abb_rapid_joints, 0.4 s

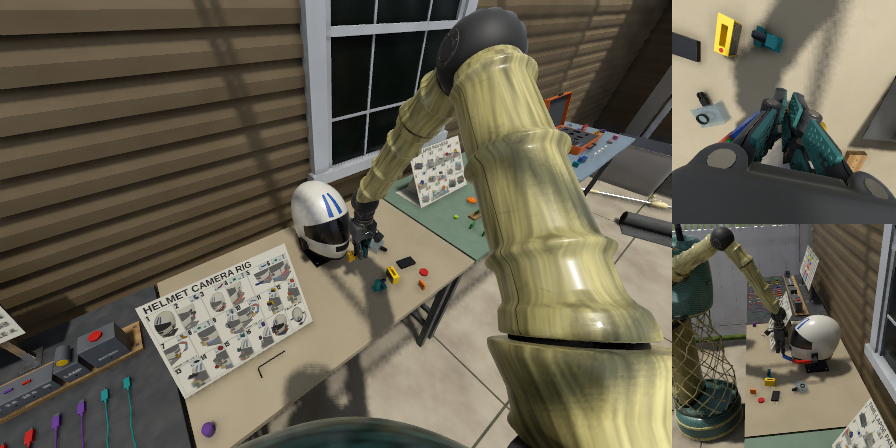R joints 123 13 6 98 -29 -27 8, 764 -282 982, 1 -1 -100, -17 99 -1, 7. Torso joints 826. Base. Head -15 40. Camera 132 -21 1685, 74 -20 -64, -26 -97 0
MoveAbsJ [123.4,13.3,6.1,98.1,-28.7,-27.2,8.3], vmax, fine, tool0;
g_MoveTo 6.8;
Set_torso [826.4];
Set_base [0.0,0.0,0.0];
Set_head [-14.8,40.1];

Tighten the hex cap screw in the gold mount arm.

MoveAbsJ [123.5,11.1,4.4,98.0,-23.8,-26.5,16.2], vmax, fine, tool0;
g_MoveTo 0.0;
